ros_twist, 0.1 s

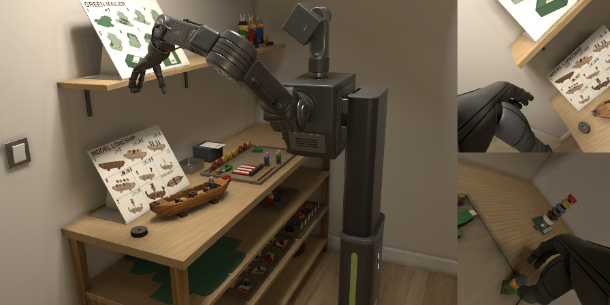R 434 -723 948, 0 1 -100, 32 -95 -1, 35, tips 13 16 105, 20 63 106, 5 63 105, -8 34 55, -18 33 50. L 475 312 1354, 0 0 -100, -100 0 0, 81, tips 13 10 103, 18 -89 104, 3 -90 105, -11 -90 102, -24 -88 86. Base. Camera -376 1375 1574, 46 -83 -30, -88 -47 -4

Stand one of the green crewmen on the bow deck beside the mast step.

right_twist: {linear: {x: -0.004, y: -0.003, z: -0.004}, angular: {x: -0.01, y: 0.01, z: -0.05}}
right_gripper: {position: 0.035}
right_thumb: {thumb_x: 0.000, thumb_y: 0.000, thumb_z: 0.000}
right_index: {index_x: 0.000, index_y: 0.000, index_z: 0.000}
right_middle: {middle_x: 0.000, middle_y: 0.000, middle_z: 0.000}
right_ring: {ring_x: 0.000, ring_y: 0.000, ring_z: 0.000}
right_little: {little_x: 0.000, little_y: 0.000, little_z: 0.000}
left_twist: {linear: {x: 0.000, y: 0.000, z: 0.000}, angular: {x: 0.00, y: 0.00, z: 0.00}}
left_gripper: {position: 0.081}
left_thumb: {thumb_x: 0.000, thumb_y: 0.000, thumb_z: 0.000}
left_index: {index_x: 0.000, index_y: 0.000, index_z: 0.000}
left_middle: {middle_x: 0.000, middle_y: 0.000, middle_z: 0.000}
left_ring: {ring_x: 0.000, ring_y: 0.000, ring_z: 0.000}
left_little: {little_x: 0.000, little_y: 0.000, little_z: 0.000}
cmd_vel: {linear: {x: 0.000, y: 0.000}, angular: {z: 0.00}}
